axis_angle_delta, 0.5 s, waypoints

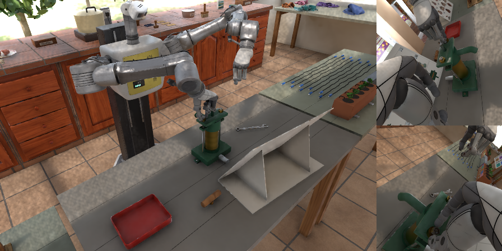R 658 -62 221, -1 -1 -100, -10 99 -1, 9, tips 16 33 134, 17 67 135, 7 49 68, -11 46 61. L 603 201 265, 0 -1 -100, -49 87 -1, 14, tips 16 -30 122, 18 -72 124, 7 -47 80, -11 -44 71. Base. Camera 1269 -653 765, -63 53 -57, 65 76 -3

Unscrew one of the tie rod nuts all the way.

right position: 0.0 0.0 0.1; rotation: 0.01 -0.01 -1.00 54.8; gripper: 1.0; thumb: -0.1 -0.3 0.0; index: -0.1 0.2 0.0; middle: 0.0 -0.2 1.1; ring: 0.0 -0.3 1.1
left position: 0.0 0.1 0.0; gripper: 1.4; thumb: 0.0 0.0 0.0; index: 0.0 0.0 0.0; middle: 0.0 0.0 -0.1; ring: 0.0 0.0 0.0
base: 0.0 0.0 0.0
